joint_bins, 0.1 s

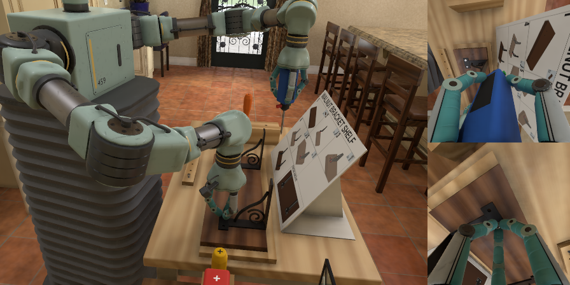R joints 79 30 -95 99 -131 97 89, 489 -126 52, 0 0 -100, -67 74 0, 6, tips 0 -11 147, 9 5 146, -10 5 147. L joints 97 29 -82 74 -134 128 39, 589 196 274, 0 0 -100, 78 63 0, 39, tips 0 23 145, 28 -17 145, -23 -15 145. Torso joints 386. Base. Camera 623 -744 589, -24 85 -47, 96 29 4

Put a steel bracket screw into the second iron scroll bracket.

128 128 128 128 128 128 128 16 128 123 130 133 131 130 121 132 131 128 128 128 128 128 128 128 43 128 128 128 128 128 128 127 128 128 128 128 128 128
